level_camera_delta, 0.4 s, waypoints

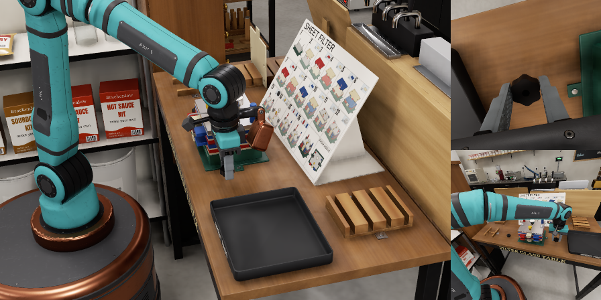R -32 846 1282, 0 100 0, -22 0 97, 34. Camera 897, -2 52 85, 100 4 0

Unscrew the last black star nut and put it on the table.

R501529500500500500466
